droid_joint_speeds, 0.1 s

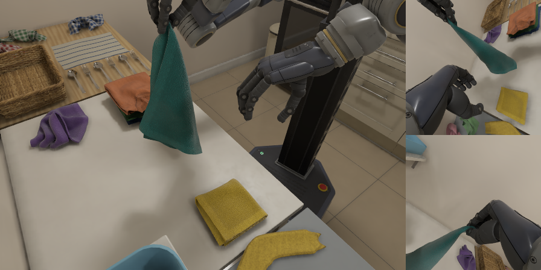R joints 11 80 -39 95 2 -113 35, 588 -157 1217, 41 -26 -87, 85 -23 47, 0, tips 17 39 125, 22 51 126, 4 45 125, -13 47 121, -28 49 110. L joints 30 81 -54 88 77 -80 -14, 553 55 1106, 22 -2 -98, -46 88 -12, 45, tips 15 -17 124, 21 -77 126, 4 -77 125, -13 -78 122, -27 -80 109. Torso joints 559. Base. Camera 905 205 1415, -53 -46 -71, -65 76 0

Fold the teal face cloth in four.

[0.00, 0.00, 0.00, 0.00, 0.00, 0.00, 0.00, 1.00, 0.000, 0.000, 0.000, 0.000, 0.000, 0.000, 0.000, 0.000, 0.000, 0.000, 0.000, 0.000, 0.000, 0.000, 0.000, 0.19, -0.09, -0.08, 0.48, -0.16, 0.03, -0.21, 0.53, 0.000, 0.000, 0.000, 0.000, 0.000, 0.000, 0.000, 0.000, 0.000, 0.000, 0.000, 0.000, 0.000, 0.000, 0.000, 0.000, 0.000, 0.000, 0.00]
